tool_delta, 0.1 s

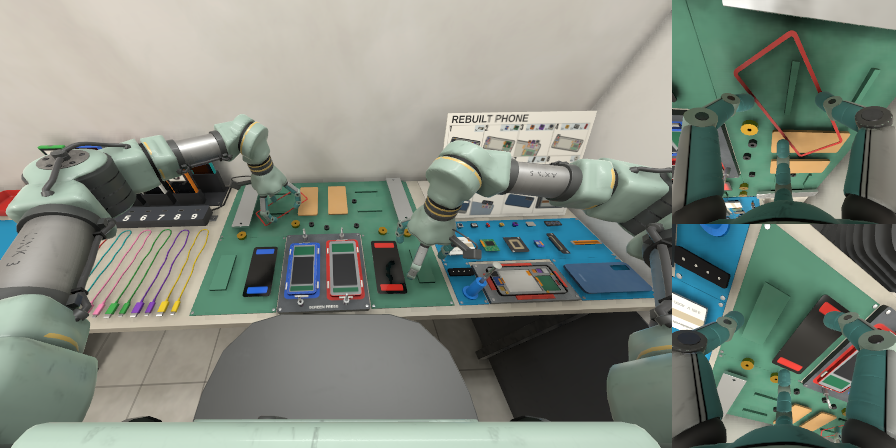R 195 448 300, 0 100 0, -100 0 -4, 99, tips 0 -58 147, 50 29 147, -50 29 147. L -169 479 498, 12 99 8, -62 1 79, 76, tips 0 48 147, 38 -24 147, -39 -24 147. Base. Head 0 48. Camera 517, 0 75 67, 100 0 0

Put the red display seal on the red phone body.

R500500500500500500501t500500500i500500500m500500500 L498499494500500500485t500496500i498503500m502503500 B500500500
